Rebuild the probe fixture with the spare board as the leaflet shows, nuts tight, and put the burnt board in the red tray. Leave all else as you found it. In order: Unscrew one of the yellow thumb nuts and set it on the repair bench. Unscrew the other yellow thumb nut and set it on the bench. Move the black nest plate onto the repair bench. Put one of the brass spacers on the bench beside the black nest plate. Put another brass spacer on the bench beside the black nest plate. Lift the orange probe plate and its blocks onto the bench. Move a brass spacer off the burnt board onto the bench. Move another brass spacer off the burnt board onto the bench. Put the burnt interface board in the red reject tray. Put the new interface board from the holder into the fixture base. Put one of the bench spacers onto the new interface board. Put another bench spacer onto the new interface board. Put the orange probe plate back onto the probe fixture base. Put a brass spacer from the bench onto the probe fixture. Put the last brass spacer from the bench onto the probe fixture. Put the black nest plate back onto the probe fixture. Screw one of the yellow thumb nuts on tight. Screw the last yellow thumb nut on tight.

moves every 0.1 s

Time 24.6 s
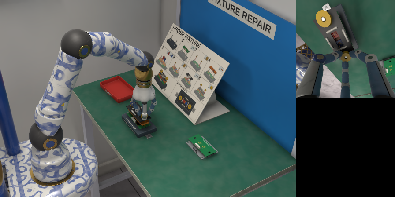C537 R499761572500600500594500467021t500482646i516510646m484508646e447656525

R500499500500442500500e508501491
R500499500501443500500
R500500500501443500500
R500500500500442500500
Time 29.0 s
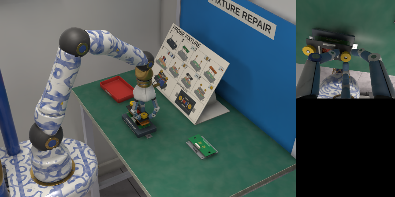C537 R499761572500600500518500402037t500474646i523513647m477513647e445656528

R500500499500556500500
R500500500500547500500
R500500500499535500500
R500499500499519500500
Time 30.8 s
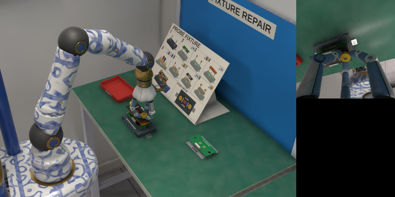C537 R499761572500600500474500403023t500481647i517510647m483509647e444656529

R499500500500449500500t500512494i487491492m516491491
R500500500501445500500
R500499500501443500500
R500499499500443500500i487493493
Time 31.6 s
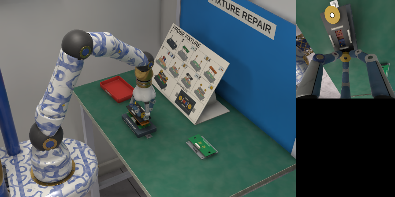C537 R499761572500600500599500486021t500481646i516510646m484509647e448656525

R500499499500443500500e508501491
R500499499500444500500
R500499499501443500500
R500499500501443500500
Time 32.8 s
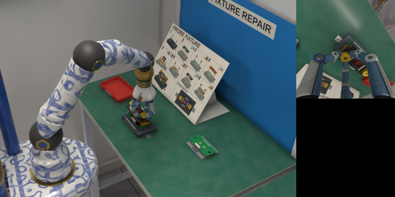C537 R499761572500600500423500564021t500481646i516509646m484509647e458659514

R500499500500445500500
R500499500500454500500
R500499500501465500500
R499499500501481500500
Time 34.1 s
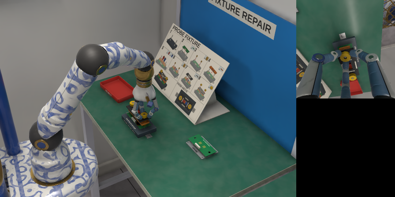C537 R499761572500600500406500534026t500479647i518510646m482511647e461660511

R500500500499552500500t500494500i504503500m494503500
R500499500500556500500m493503499
R500500500500557500500m495502499
R500500500499557500500i502501500m499501500
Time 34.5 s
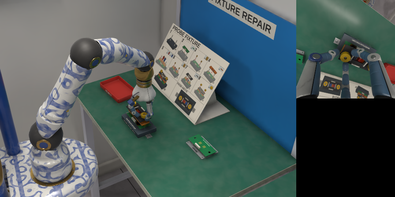C537 R499761572500600500463500593037t500473647i522513647m476513646e456658516

R500500500499556500500
R500499500500557500500m501500500
R500500500500557500500e495498506
R500500500499557500500
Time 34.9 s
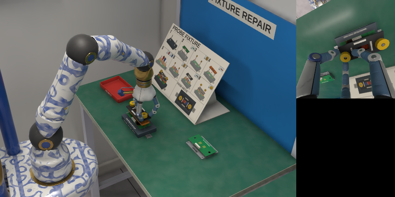C537 R499761572500600500547500588037t500473647i523513647m477514647e452657519

R500500499499557500500
R500499500500557500500
R500500500500557500500
R500500500500557500500
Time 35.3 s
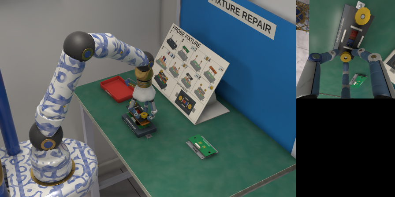C537 R499761572500600500595500533037t500473647i523513647m477513647e450656523

R500499500500557500500
R500499499499556500500
R500500500499557500500
R500500500500557500500
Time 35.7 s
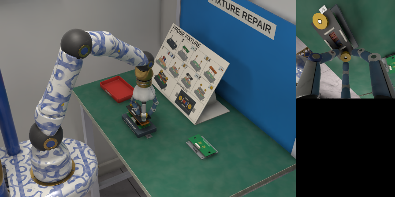C537 R499761572500600500580500440037t500473647i523513647m477513647e447656526

R500500500500557500500
R500500500499557500500
R500500500499557500500
R500500500500556500500e497500503
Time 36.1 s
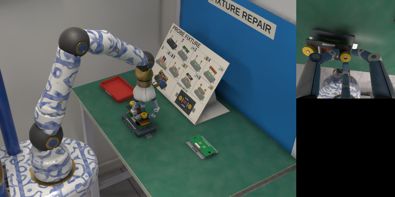C537 R499761572500600500507500400037t500473647i523513647m477513647e445656528

R500500500500554500500
R500500499499547500500
R500499500499535500500
R500499500500519500500
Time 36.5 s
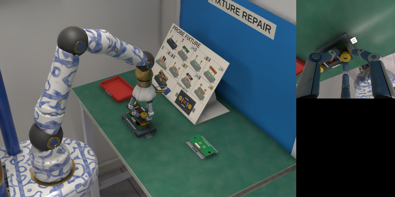C537 R499761572500600500450500413037t500473647i523513647m477513647e444656530

R500500500500506500500
hold
hold
Rt500504500i498499500m502498500
Rt500506500i496498500m504497500
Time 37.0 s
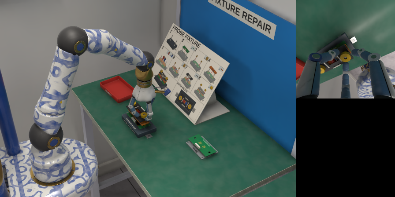C537 R499761572500600500445500416036t500474647i523513646m478513646e444656530

R500500500500499500500
Rt500506500i496498500m504498500
R500500500500499500500t500506500i496497500m504498500
R500499500500497500500t500501500i496497500m504498500
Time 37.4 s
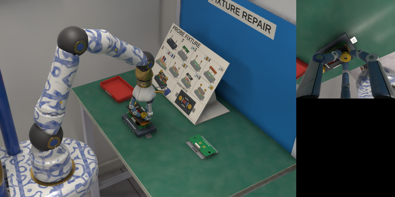C537 R499761572500600500446500416025t500480647i518511647m482511647e444656530

R500500500500486500500i496497500m504497500
R500500499500472500500t500506498i496498498m505497498
R500500500500459500500t500513495i489493494m512494494
R500500500501451500500t500519491i482489488m520491488
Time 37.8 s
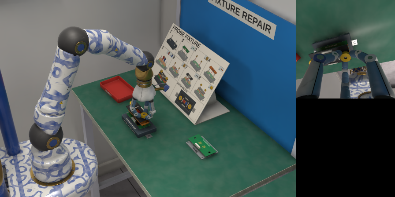C537 R499761572500600500473500404023t500480647i516510647m482508647e444656529

R500500499501447500500t500518491i481487488m521491488
R501499499501446500500
R501499500500445500500
R501499500500445500500
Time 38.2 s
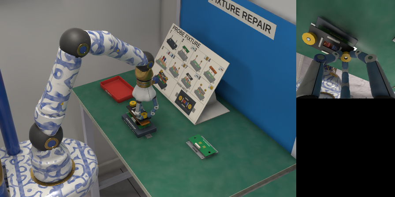C537 R499761572500600500559500419020t500483647i516510646m483508646e446656527

R501499500501445500500
R501499500501446500500
R501499500501446500500e507501491
R501499500501446500500i482486488m521493488
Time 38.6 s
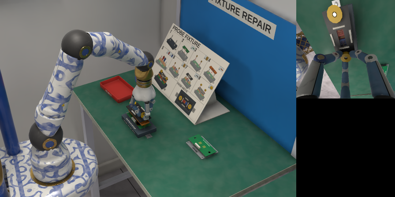C537 R499761572500600500599500489020t500483647i516510646m483508646e448656524

R501499500501445500500
R500499501500445500500
R500499501500446500500
R500499501501446500500
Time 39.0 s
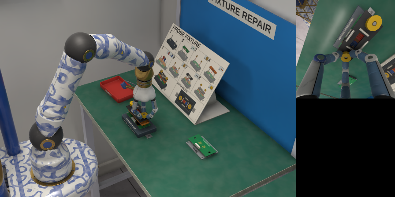C537 R499761572500600500576500565020t500483647i516510646m484509646e451656521

R500499501501445500500
R500499501501446500500
R499499501501446500500
R499499501500445500500
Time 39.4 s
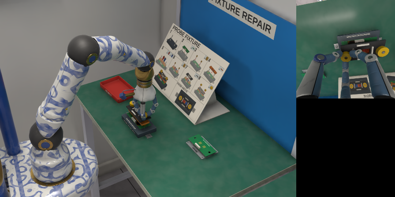C537 R499761572500600500503500600020t500482647i517510646m484509646e453657518

R499498501500446500500e510504489
R499498500501446500500
R499498500501445500500
R498497500500447500500
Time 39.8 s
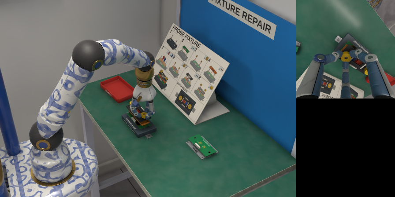C537 R499761572500600500429500570020t500483647i517509646m484509646e458659514

R499497500500455500500
R499499500500466500500m519492490
R499499500500481501500
hold
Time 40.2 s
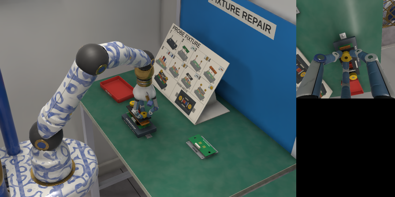C537 R499760572500600500403500526020t500483647i518509646m485509645e461660511

R499500499500499500500
hold
hold
R499494499
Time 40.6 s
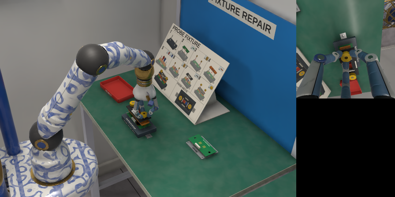C537 R499760572500600500403500525020t500483647i518509646m485509645e460660511

R499487499
R499481499
R500479497500502500500t500514494i482490490m514493493
R502486488500511500500t500511495i484492492m511494495
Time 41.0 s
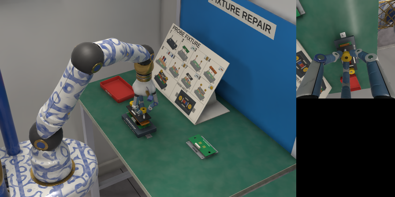C537 R499753571500600500403500526020t500483646i518509646m486510645e457658510

R503496478500522500500
R504506469500534501500t501512494i482490490m512493493
R505513463500544501500t501513494i481488489m515492492
R505517459499550500500t501515493i479487487m517491490
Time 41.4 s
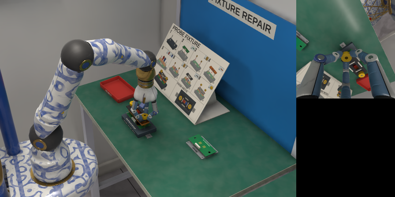C537 R501755559500600501427499568021t500483646i518510646m485510646e450655507

R504518457499552500500t501516492i478487486m518490489
R505517456499552500500m518490490
R505517456499552500500t501515492i478488487m517490490
R505517457499553500500
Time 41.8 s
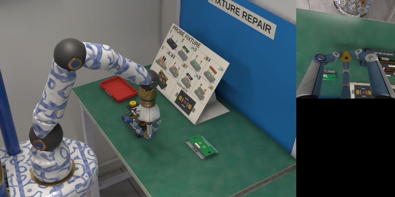C537 R503763540500600500497500600020t500483646i518510646m485510646e446653506

R505517458499552500500
R505517462499547500500
R504518468499540500500
R502521479499525500500
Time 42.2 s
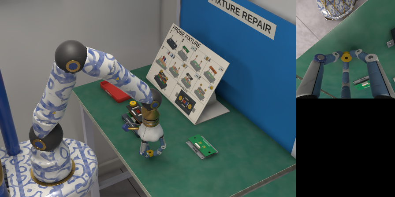C537 R505770523500600500563500578020t500483646i517510646m485509646e448654504

R500525489500511500500e516507493
R500522496500503500500e515507494
R500515499e511505497
R500507500
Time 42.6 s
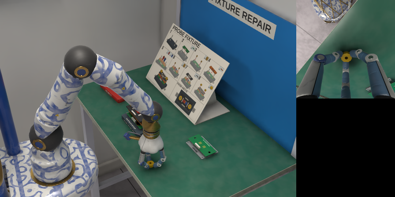C537 R505779520499600501571500571020t500483646i517510646m485509646e454657502

R500502500t501510496i484491492m512495495
Rt501510496
Rt501510496i483490491
Rt501508497i487492493m509496496
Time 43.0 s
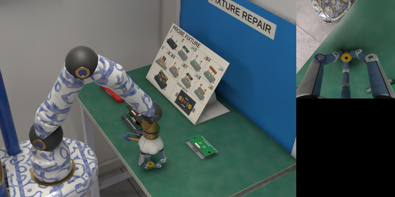C537 R505780520500600500570500571021t500483647i517510646m485510646e454657502

R500499500t500503499i495497498m503498499
R500498500t500499500i501500500m499500500
Ri501501500m499501500
Rt500498500i501501500m499501500
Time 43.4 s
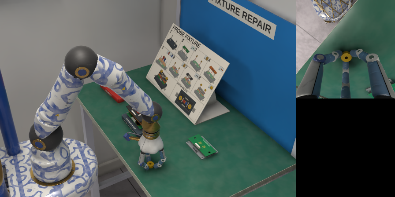C537 R505780520500600500570500571025t500481647i519511647m483511647e454657502

Rt500498499i502501499m498501499
Rt500493499i505503499m495503499
Rt500493500i506503500m494503500
Ri504502500
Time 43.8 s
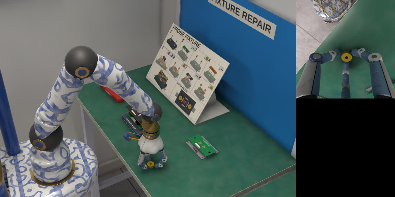C537 R505780520500600500570500571034t500475646i523513646m479513646e454657502

Ri501500501
R500499500t500499500
R500494500
R500487501i499500500
R499478504500502500500
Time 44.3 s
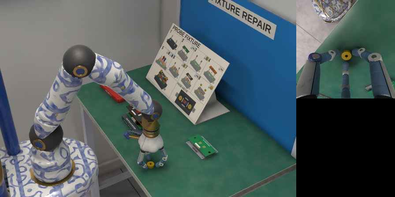C537 R505778520500600500570500571038t500473647i524513647m477514646e452656502

R498472508500505500500
R495476519500518500500
R493482530500534500500
R491484540499545501500
